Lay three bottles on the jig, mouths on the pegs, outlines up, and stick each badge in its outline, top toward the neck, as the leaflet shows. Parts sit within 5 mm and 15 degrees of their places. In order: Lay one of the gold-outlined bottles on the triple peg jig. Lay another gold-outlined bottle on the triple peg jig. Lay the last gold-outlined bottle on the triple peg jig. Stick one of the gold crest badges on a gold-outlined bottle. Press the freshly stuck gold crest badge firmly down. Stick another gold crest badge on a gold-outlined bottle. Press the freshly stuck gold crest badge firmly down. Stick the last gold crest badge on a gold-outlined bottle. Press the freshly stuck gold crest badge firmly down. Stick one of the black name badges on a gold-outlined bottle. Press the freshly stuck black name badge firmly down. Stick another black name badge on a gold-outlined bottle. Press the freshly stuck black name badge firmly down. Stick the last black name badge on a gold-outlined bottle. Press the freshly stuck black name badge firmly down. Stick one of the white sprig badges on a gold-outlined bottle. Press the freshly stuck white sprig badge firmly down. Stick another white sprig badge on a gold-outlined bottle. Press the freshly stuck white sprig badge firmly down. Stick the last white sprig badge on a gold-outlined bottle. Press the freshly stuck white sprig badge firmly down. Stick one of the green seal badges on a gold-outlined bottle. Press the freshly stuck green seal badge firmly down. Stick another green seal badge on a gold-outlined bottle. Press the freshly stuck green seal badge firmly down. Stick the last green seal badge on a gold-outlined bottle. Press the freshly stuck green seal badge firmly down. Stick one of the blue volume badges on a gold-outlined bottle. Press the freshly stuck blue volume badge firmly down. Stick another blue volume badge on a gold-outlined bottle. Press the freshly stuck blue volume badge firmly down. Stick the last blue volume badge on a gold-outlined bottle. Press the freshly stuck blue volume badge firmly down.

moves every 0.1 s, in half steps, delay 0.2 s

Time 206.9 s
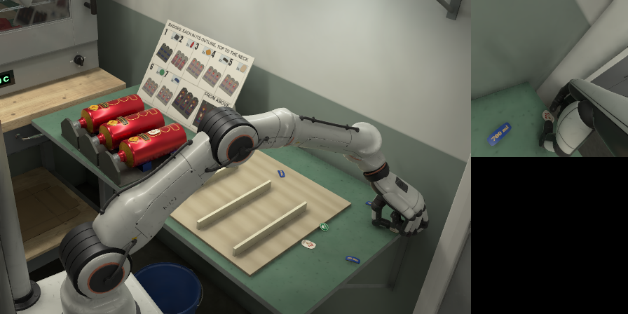C533 R625741534501600499593499464009t525547651i524593656m509561601r486557590l470555581e506647490

R492500506t500503500i502488496m500500496r500501496l500501497
Rm500500496r499501496l500501497
Ri502488495m500500496r499501496l500501497
Rm500501496r499501496l500501497
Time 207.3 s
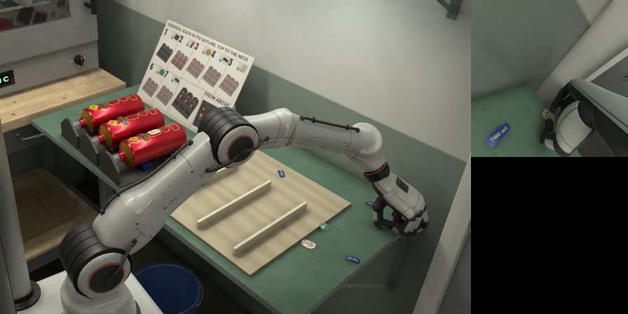C533 R626741534501600499593498464005t525550652i524591656m509561595r486557585l470557577e506647490

hold
R490492507m500502498r500502498l500501498
R488474508m500502498r500502499l500501499
R478444515500492500500r500502499
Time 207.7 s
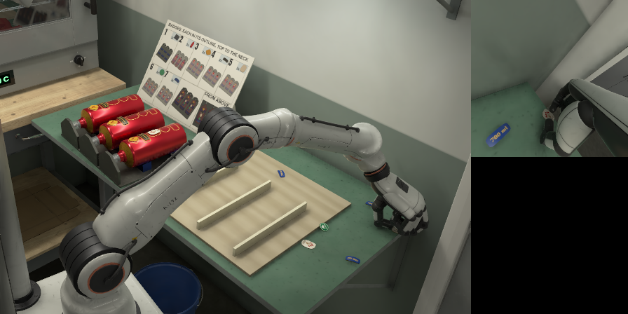C533 R626741534501600499593498464006t525550652i524592657m509562591r486558581l469558573e506647490

R461416525501484497500t500504499i502486495r499502499
R445408528499478498500t501505499i501494500
R442434527498478501500t499494504i498506505m500498516r500497514l501496512
R467470515t499494504i498508505
